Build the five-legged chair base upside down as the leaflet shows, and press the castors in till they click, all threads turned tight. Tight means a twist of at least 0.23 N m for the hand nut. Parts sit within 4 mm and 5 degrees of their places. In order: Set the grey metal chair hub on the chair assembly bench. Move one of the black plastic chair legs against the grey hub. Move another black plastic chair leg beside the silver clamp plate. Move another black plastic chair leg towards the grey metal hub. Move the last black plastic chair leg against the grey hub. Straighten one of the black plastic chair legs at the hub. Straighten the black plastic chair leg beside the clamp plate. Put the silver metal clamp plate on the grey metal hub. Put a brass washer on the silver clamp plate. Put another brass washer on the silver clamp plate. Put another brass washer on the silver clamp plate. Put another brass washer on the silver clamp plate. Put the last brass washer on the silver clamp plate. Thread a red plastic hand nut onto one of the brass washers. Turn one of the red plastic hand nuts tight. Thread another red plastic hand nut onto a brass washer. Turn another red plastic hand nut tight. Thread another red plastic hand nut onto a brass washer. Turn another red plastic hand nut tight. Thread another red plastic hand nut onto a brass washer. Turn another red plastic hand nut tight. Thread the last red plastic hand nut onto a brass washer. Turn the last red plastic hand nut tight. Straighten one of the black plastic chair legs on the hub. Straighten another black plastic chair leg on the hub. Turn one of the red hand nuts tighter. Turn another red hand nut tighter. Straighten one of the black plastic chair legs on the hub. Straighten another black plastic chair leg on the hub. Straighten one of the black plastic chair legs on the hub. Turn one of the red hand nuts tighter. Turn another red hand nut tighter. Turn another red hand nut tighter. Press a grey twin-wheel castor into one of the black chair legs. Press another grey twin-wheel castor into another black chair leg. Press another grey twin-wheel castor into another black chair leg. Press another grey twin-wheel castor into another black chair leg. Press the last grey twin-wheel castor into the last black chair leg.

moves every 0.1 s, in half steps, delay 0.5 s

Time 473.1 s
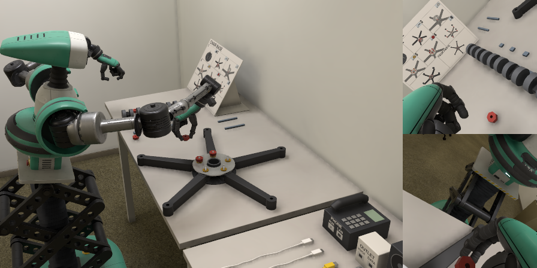C528 R482708633498600499403498477021t515528624i524563625m506564625r490543556l478542551e460661577 L390697761500600500401501489021t517478607i517428608m507456575r491460566l478461560e291672730

R517534477497488499500
R503520490
R499504498
hold
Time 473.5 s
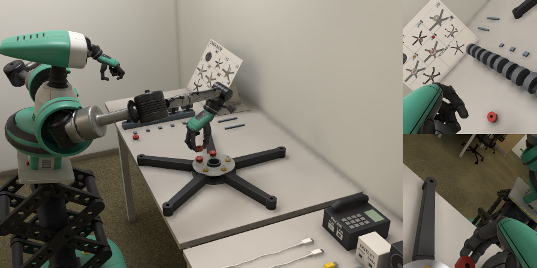C528 R495710614498600498412498452021t515528624i524563625m506564625r490543556l478542551e458650576 L389697761501600500401501489021t517478607i517428608m507456575r491460566l478461560e291672730

hold
R505512502502500499500
R508526505504500499500
R507528506t503521493i498490496
